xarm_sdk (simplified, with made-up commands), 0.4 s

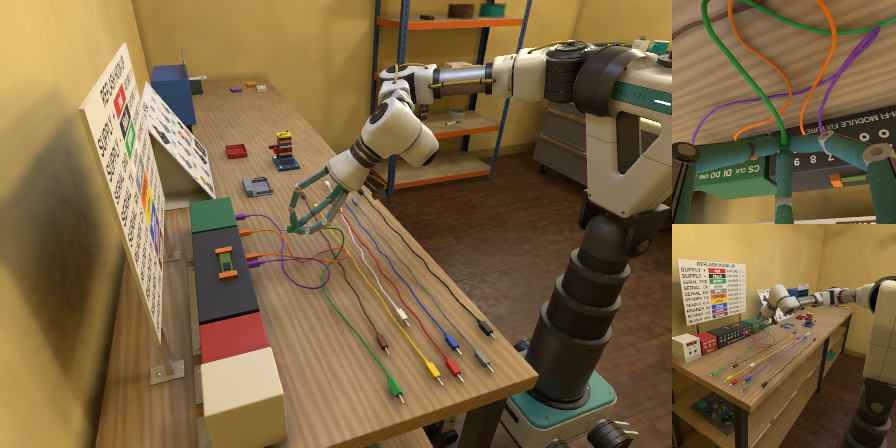R 667 -221 108, 60 -24 -76, 68 65 32, 5, tips 0 -11 199, 11 6 199, -3 2 197. Base. Camera 836 505 567, -28 -80 -53, -94 33 0
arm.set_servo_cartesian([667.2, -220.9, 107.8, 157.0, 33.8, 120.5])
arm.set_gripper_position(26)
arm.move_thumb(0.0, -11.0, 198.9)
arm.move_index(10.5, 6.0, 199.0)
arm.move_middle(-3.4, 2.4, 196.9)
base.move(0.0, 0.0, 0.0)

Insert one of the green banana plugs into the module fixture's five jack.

arm.set_servo_cartesian([704.0, -162.9, 84.3, 154.2, 36.0, 138.3])
arm.set_gripper_position(0)
arm.move_thumb(0.0, -3.6, 196.6)
arm.move_index(1.9, -4.2, 194.9)
arm.move_middle(-1.3, 1.4, 195.8)
base.move(0.1, 0.0, 0.0)
